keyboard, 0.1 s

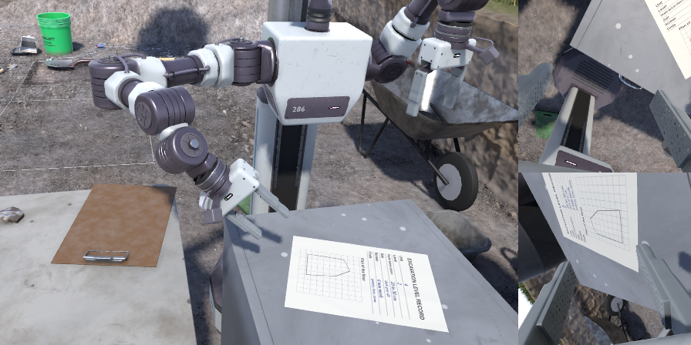R 57 520 668, 75 67 1, -67 75 -1, 62. L 387 336 864, 0 100 0, -86 0 -51, 104. Camera 1432, 3 52 85, 100 -6 0

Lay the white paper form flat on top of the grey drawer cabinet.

esc
